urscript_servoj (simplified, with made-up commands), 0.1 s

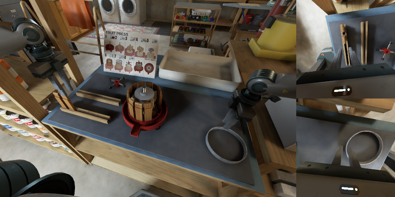R joints 101 45 -114 112 -89 72 -24, 559 -245 60, 1 0 -100, -100 1 -1, 24. L joints 116 85 -106 116 97 -98 -58, 439 516 182, -1 -1 -100, 100 1 -1, 29. Torso joints 657. Base. Head 17 46. Camera 132 24 583, 66 20 -72, 29 -96 0
right: servoj([1.7623, 0.7934, -1.9826, 1.9610, -1.5574, 1.2608, -0.4259])
right: rq_move(208)
left: servoj([2.0185, 1.4830, -1.8470, 2.0311, 1.6889, -1.7050, -1.0111])
left: rq_move(198)
set_torso([0.657])
set_base([0.000, 0.000, 0.0000])
set_head([0.2900, 0.8019])

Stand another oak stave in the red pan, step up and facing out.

right: servoj([1.7620, 0.7932, -1.9828, 1.9600, -1.5573, 1.2609, -0.4267])
left: servoj([1.9984, 1.5271, -1.8364, 1.9606, 1.6458, -1.7131, -1.1315])
set_base([0.000, 0.000, -0.0003])
